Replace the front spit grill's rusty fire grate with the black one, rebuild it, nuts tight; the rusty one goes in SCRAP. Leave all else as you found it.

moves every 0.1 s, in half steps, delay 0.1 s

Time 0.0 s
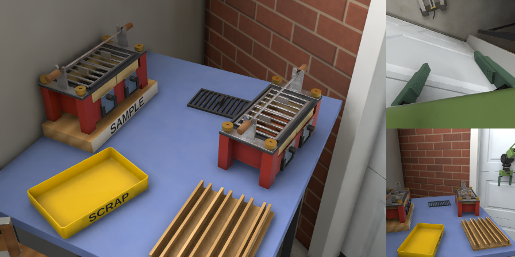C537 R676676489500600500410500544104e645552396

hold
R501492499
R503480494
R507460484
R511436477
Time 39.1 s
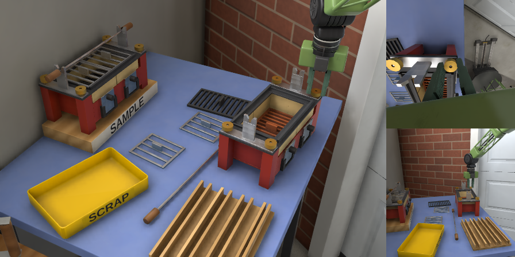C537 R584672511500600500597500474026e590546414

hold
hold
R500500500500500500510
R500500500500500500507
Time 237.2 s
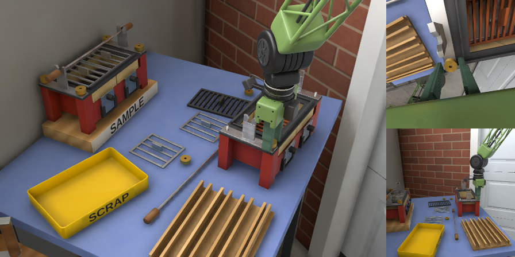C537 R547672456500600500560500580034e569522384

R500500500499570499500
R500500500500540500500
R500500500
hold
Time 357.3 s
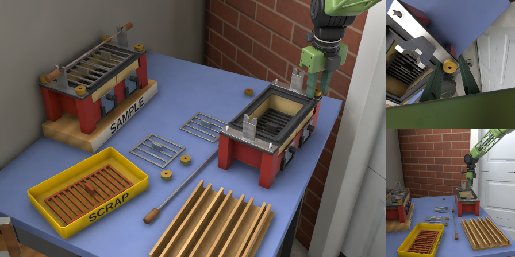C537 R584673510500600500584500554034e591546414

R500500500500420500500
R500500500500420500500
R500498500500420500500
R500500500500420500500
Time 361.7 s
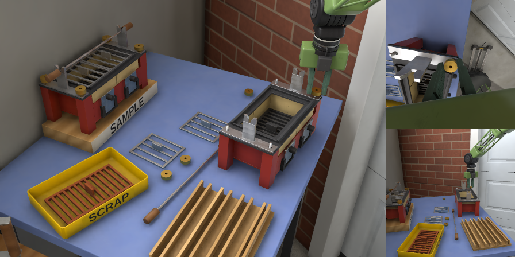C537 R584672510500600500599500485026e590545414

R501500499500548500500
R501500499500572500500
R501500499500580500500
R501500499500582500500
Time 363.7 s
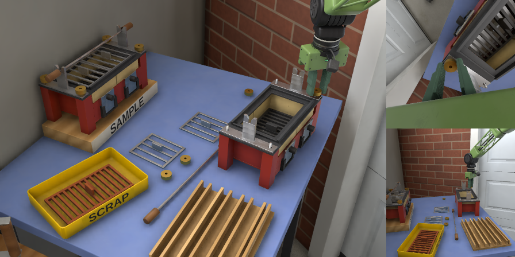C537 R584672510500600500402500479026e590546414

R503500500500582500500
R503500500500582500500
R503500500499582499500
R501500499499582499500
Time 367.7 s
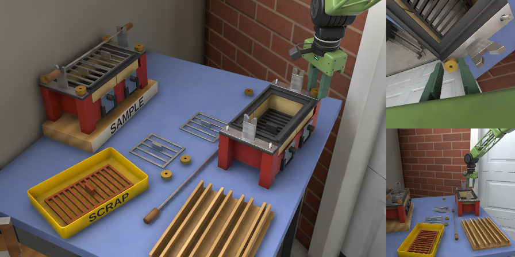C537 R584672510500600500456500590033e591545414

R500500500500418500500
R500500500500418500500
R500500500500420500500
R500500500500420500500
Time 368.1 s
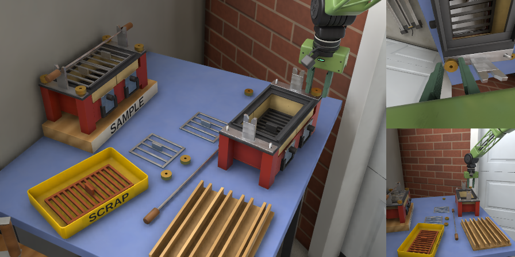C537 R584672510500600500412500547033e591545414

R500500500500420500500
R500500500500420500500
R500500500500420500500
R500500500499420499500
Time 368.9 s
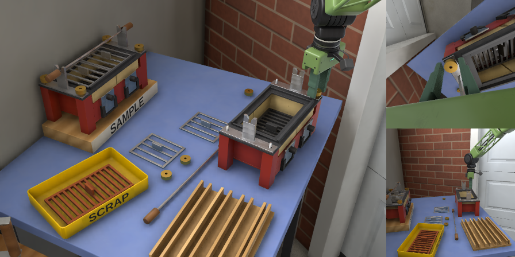C537 R584672510500600500432500427033e591545414

R500500500500418500500
R500500500500420500500
R500500500500420500500
R500500500500420500500
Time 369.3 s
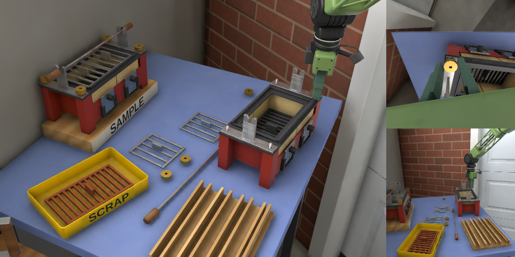C537 R584672510500600500487500401033e590546414

R500500500500420500500
R500500500500420500500
R500500500500420500500
R500500500500420500500
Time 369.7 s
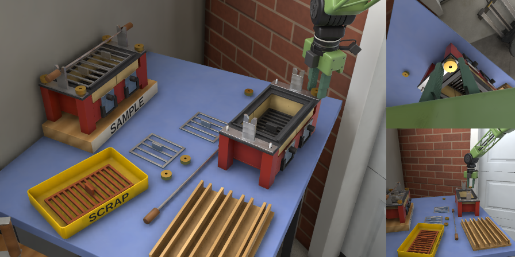C537 R584672510500600500547500412033e590546414

R500500500500420500500
R500500500500418500500
R500500500500418500500
R500500500500432500500
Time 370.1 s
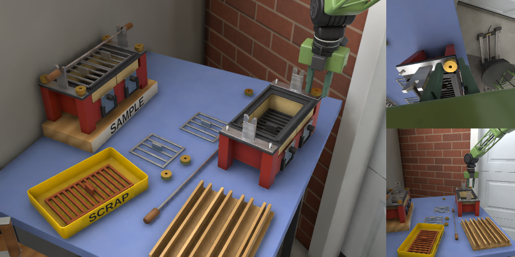C537 R584672510500600500590500455033e590545414

R500500500500464500500
hold
hold
R500500500500502500467
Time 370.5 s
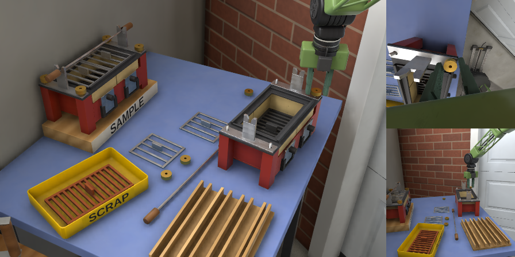C537 R584672510500600500599500486033e590545414

hold
hold
hold
hold
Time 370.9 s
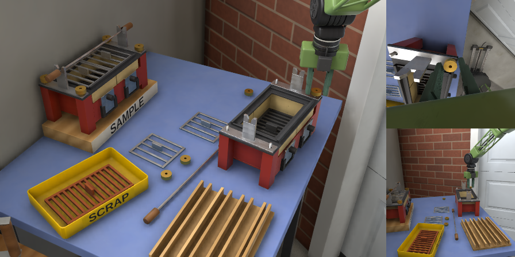C537 R584672510500600500599500485033e590545414

hold
hold
hold
R503500500500512500500
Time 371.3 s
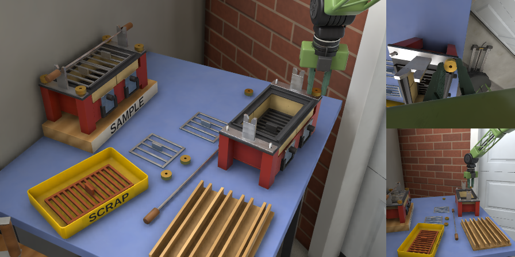C537 R584672510500600500599500485025e590545414

R503500500500544500500
R501500499500570500500
R501500499500580500500
R501500499500582500500
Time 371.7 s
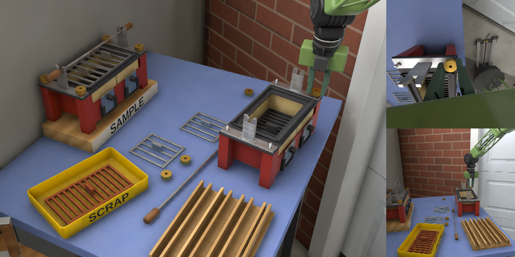C537 R584672510500600500590500457024e590545414

R503500500500582500500
R503500500500582500500
R503500500500582500500
R503500500500582500500
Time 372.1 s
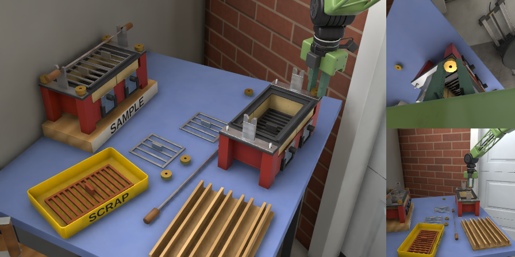C537 R584672510500600500549500413024e590546414

R503500500500582500500
R503500500500582500500
R503500500500582500500
R503500500500582500500
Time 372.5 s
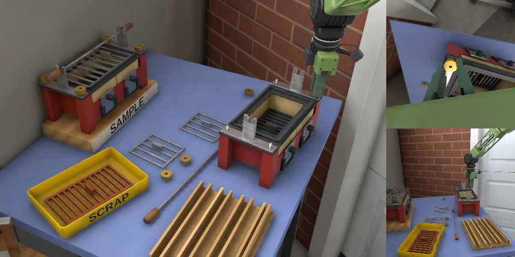C537 R584672510500600500497500400024e590546414

R503500500500582500500
R503500500500582500500
R503500500500582500500
R503500500500582500500
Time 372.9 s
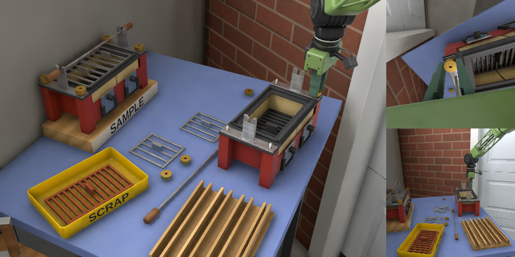C537 R584672510500600500433500425024e590546414

R503500500500582500500
R501500499500582500500
R501500499499582499500
R503500500499582499500
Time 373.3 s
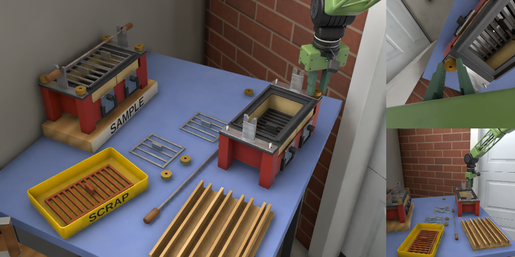C537 R584672510500600500402500478024e591546414

R503500500500582500500
R503500500501582499500
R501500499501582499500
R501500499500582500500
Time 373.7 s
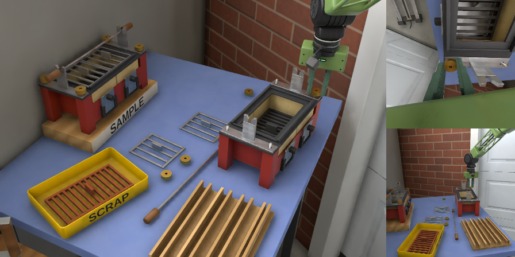C537 R584672510500600500405500532024e590546414

R501500499499582499500
R501500499499582499500
R501500499500582500500
R501500499500580500500
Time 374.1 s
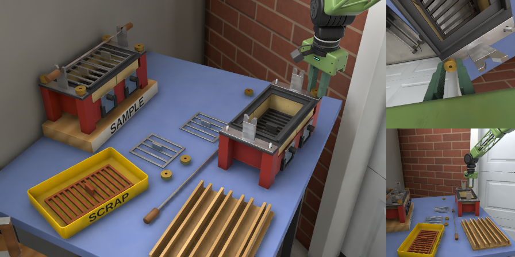C537 R584672510500600500448500585024e590546414

R501500499500580500500
R501500499500580500500
R501500499500580500500
R501500499500582500500
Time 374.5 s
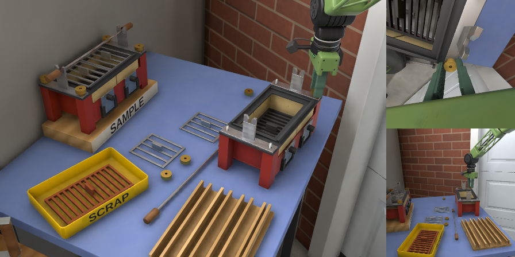C537 R584672510500600500507500600024e590546414

R501500499500582500500
R501500499500580500500
R501500499500580500500
R501500499500582500500
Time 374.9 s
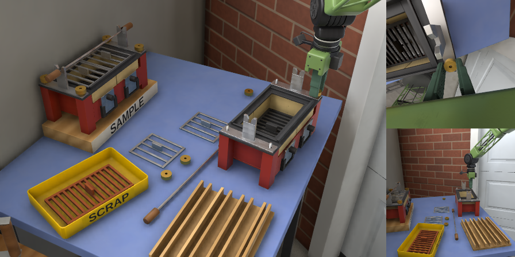C537 R584672510500600500557500582024e590546414

R501500499500582500500
R501500499500562500500
R503500500500530500500
hold
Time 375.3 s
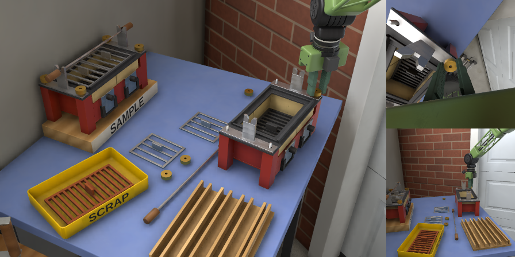C537 R584672510500600500594500535024e590546414

hold
R501500499500498500510
R501500499500498500509
hold
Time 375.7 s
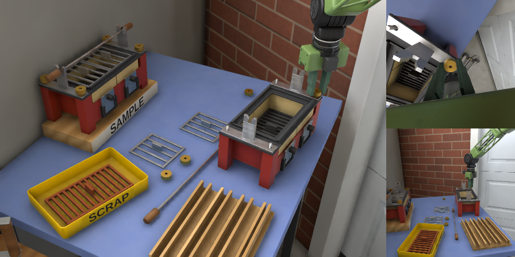C537 R584672510500600500596500528024e590546414

hold
R499500501500494500500
R500500500500466500500
R500500500500436500500
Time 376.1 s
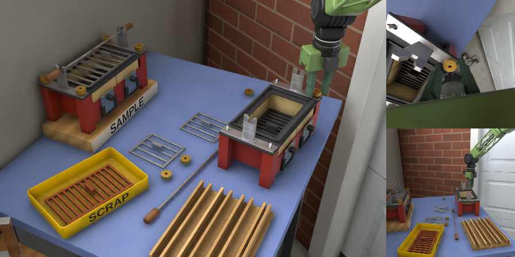C537 R584672510500600500595500530034e591546414

R500500500500422500500
R500500500500420500500
R500500500500420500500
R500500500500420500500
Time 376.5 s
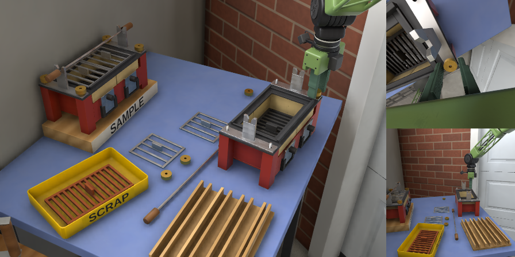C537 R584672510500600500571500570034e591546414

R500500500500418500500
R500500500500418500500
R500500500500420500500
R500500500500420500500
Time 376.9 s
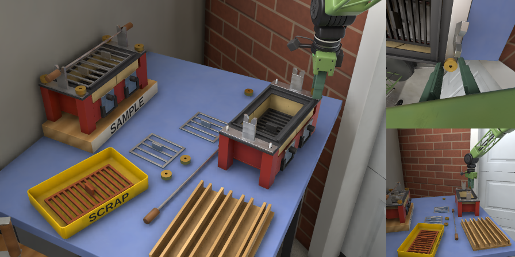C537 R584672510500600500509500600034e591545414

R500500500500420500500
R500500500500420500500
R500500500500420500500
R500500500500420500500
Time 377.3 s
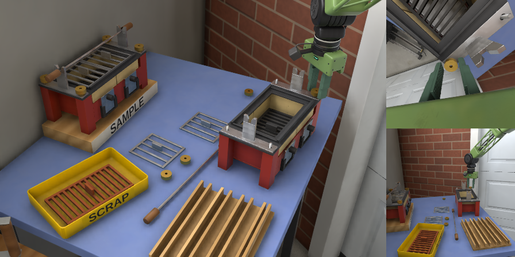C537 R584672510500600500457500590034e590545414

R500500500500420500500
R500500500500420500500
R500500500500418500500
R500500500500418500500
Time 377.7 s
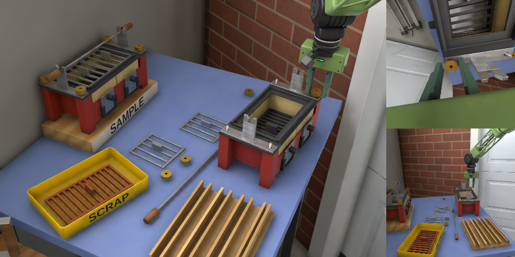C537 R584672510500600500413500549034e591545414

R500500500499420499500
R500500500499420499500
R500500500500420500500
R500500500500420500500
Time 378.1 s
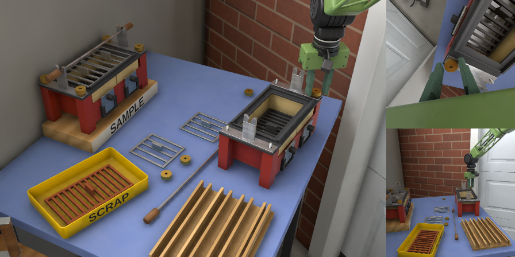C537 R584672510500600500402500481034e590546414

R500500500500420500500
R500500500500420500500
R500498500500420500500
R500500500500420500500
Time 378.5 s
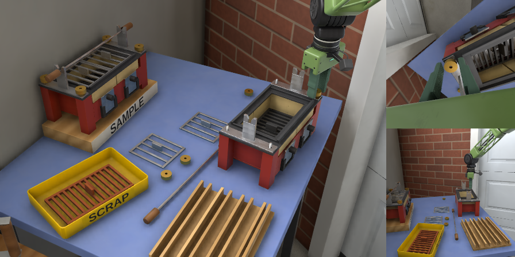C537 R584672510500600500431500428034e590545414

R500502500500418500500
R500500500500418500500
R500500500500420500500
R500500500500420500500
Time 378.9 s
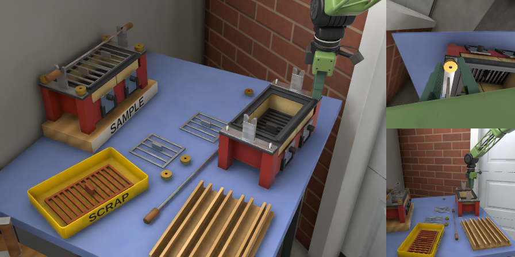C537 R584672510500600500486500401034e590545414

R500500500500420500500
R500500500500420500500
R500500500500420500500
R500500500500420500500
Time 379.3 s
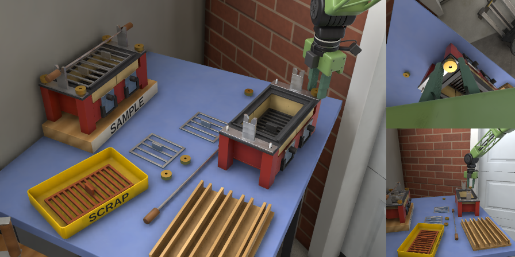C537 R584672510500600500546500411034e590545414

R500500500499420499500
R500500500499420499500
R500500500500420500500
R500500500500430500500
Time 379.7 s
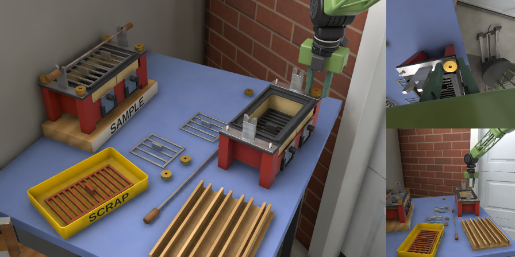C537 R584672510501600500589499454034e590546414

R500500500500460500500
hold
hold
R500500500500500500466
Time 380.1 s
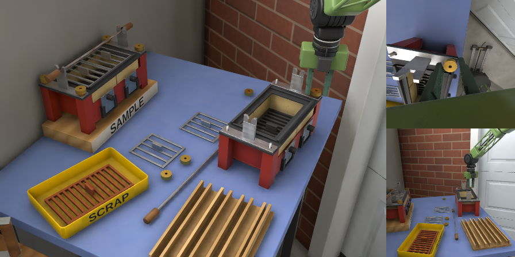C537 R584672510501600500599499485034e590546414

hold
hold
hold
hold
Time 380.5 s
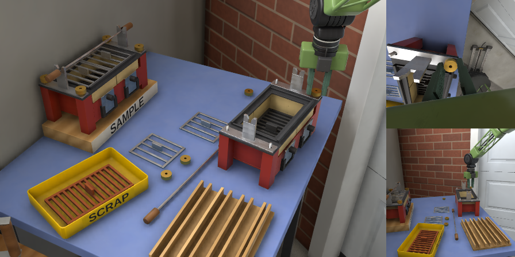C537 R584672510501600500599500485027e590546414

hold
R501498501500510500500
R501498501500542500500
R501498501500570500500
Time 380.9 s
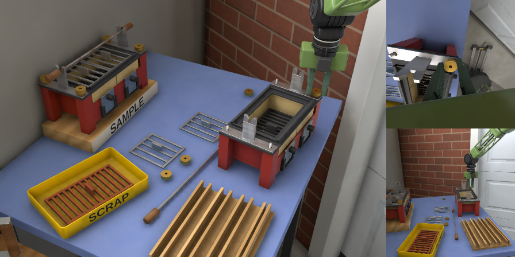C537 R584672510500600500598500482026e590546414

R503498500500580500500
R503498500500582500500
R503498500500582500500
R503498500500582500500
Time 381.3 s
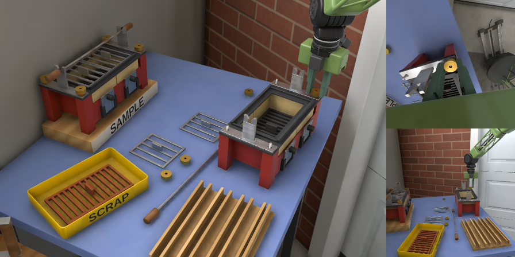C537 R584672510500600500579500438026e590546414

R503498500500582500500
R503498500500582500500
R503498500500582500500
R503498500500582500500
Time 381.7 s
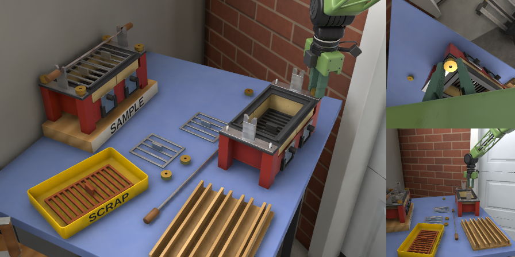C537 R584672510500600500521500402026e590546414

R503498500501582499500
R503498500501582499500
R503498500500582500500
R503498500500582500500
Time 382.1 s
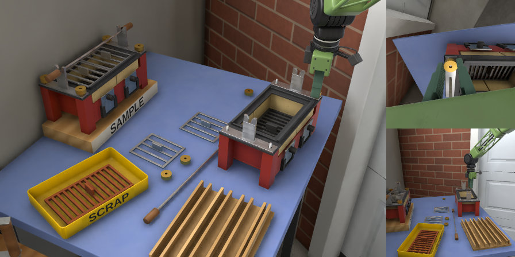C537 R584672510500600500461500408026e590546414

R503498500501582499500
R503498500501584499500
R503498500500584500500
R503498500500582500500
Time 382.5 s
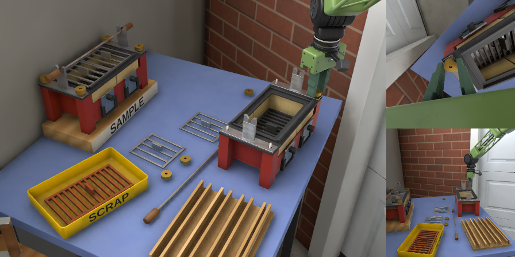C537 R584673511500600500414500448026e590546414

R501498499501582499500
R501498499500582500500
R501498499499582499500
R501498499499582499500
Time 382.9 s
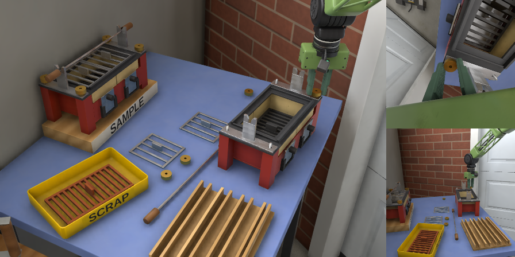C537 R584673511500600500400500507026e591546414

R501498499500582500500
R501498499500582500500
R501498499500580500500
R501498499500580500500
